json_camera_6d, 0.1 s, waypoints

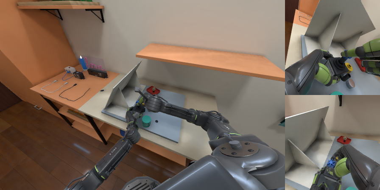R -28 48 654, -58 40 71, 40 -61 68, 14, tips 15 26 124, 15 66 125, 6 45 63, -10 42 56, -22 42 51. L -36 116 694, 50 -20 84, 83 37 -41, 60, tips 15 -11 124, 24 -86 125, 6 -86 126, -10 -43 56, -22 -42 51. Base. Head -25 42. Camera 609, 0 -74 -67
{"right": {"position": [-0.028, 0.048, 0.654], "rotation": [-0.707, -0.679, -0.196, 0.400, -0.613, 0.681], "gripper": 0.014, "thumb": [0.015, 0.026, 0.124], "index": [0.015, 0.066, 0.125], "middle": [0.006, 0.045, 0.063], "ring": [-0.010, 0.042, 0.056], "little": [-0.022, 0.042, 0.051]}, "left": {"position": [-0.036, 0.116, 0.694], "rotation": [0.227, -0.909, -0.349, 0.833, 0.367, -0.413], "gripper": 0.060, "thumb": [0.015, -0.011, 0.124], "index": [0.024, -0.086, 0.125], "middle": [0.006, -0.086, 0.126], "ring": [-0.010, -0.043, 0.056], "little": [-0.022, -0.042, 0.051]}, "base": [0.000, 0.000, 0.000], "head": [-0.432, 0.736]}

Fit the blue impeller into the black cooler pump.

{"right": {"position": [-0.028, 0.055, 0.661], "rotation": [-0.710, -0.674, -0.203, 0.388, -0.616, 0.686], "gripper": 0.001, "thumb": [0.016, 0.043, 0.119], "index": [0.018, 0.049, 0.120], "middle": [0.006, 0.045, 0.063], "ring": [-0.011, 0.042, 0.056], "little": [-0.022, 0.042, 0.051]}, "left": {"position": [-0.036, 0.116, 0.693], "rotation": [0.225, -0.912, -0.343, 0.832, 0.363, -0.419], "gripper": 0.046, "thumb": [0.020, -0.057, 0.111], "index": [0.022, -0.061, 0.121], "middle": [0.006, -0.062, 0.120], "ring": [-0.011, -0.043, 0.056], "little": [-0.022, -0.042, 0.051]}, "base": [0.000, 0.000, 0.001], "head": [-0.421, 0.735]}
